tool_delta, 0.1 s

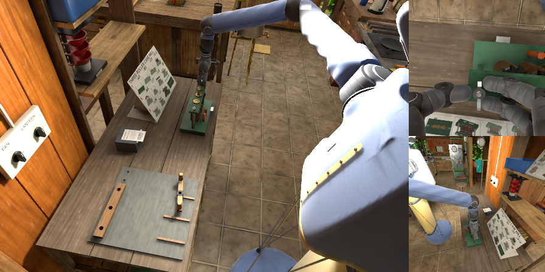R 57 933 1337, -2 100 4, -15 4 -99, 14, tips 0 -19 158, 15 17 160, -15 17 159. Base. Camera 1116, 5 73 69, 100 -7 0

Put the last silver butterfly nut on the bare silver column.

R500500493500500500519t500488500i500512500m500513500 B500500500
